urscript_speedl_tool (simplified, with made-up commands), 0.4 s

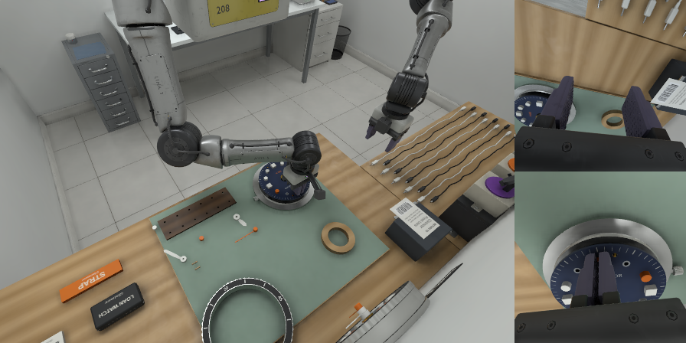R 138 690 512, 0 100 0, -83 0 -56, 3. L 383 565 603, 0 100 1, 63 0 -78, 60. Base. Camera 756, 1 77 64, 100 -2 0

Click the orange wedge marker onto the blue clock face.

right: speedl(in_tool([0.000, 0.000, -0.030, 0.00, 0.00, 0.00]), a=5)
right: rq_move(237)
left: speedl(in_tool([0.000, 0.000, 0.000, 0.00, 0.00, 0.00]), a=5)
left: rq_move(92)
set_base([0.000, 0.000, 0.000])
